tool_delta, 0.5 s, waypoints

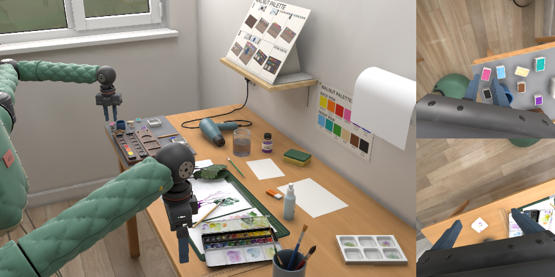R -80 666 848, 0 100 0, -24 0 97, 110. L -469 808 1946, 0 100 0, 100 0 -6, 27. Base. Camera 857, -1 43 90, 100 2 0

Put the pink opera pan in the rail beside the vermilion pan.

R500500500500500500500 L499501522 B500500500
